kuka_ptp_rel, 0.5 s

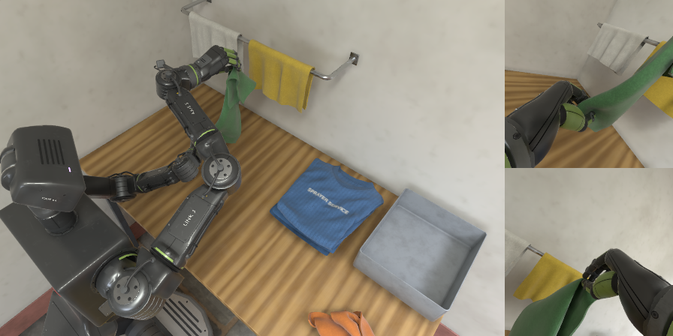R joints 106 -4 -77 71 14 -88 74, 640 71 1328, 77 -12 -63, 62 -11 78, 0, tips 16 41 123, 21 57 125, 4 55 124, -12 52 121, -28 54 109. L joints 37 9 -45 107 -41 -94 128, 592 109 1050, 92 -16 -36, -22 -97 -14, 1, tips 17 -42 122, 21 -59 125, 4 -58 124, -12 -55 122, -27 -57 109. Torso joints 432. Base. Camera 4 -580 1924, 48 43 -76, 66 -75 0

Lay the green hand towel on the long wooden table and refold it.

R: PTP_REL {A1 -1.44, A2 6.48, A3 -0.54, A4 10.05, A5 2.40, A6 -1.87, A7 1.17}
L: PTP_REL {A1 -1.11, A2 9.15, A3 1.04, A4 6.77, A5 7.63, A6 3.95, A7 -9.57}
L: GRIP(0.0)
L: SET_little({little_x -0.1, little_y 1.6, little_z 0.0})
